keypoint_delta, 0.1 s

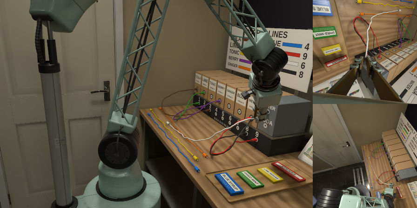R 457 385 1017, 24 77 59, -11 -58 81, 15. Base. Camera 638, 1 32 95, 100 -2 0

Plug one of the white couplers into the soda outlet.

R530507491482482532479486516 B500500500
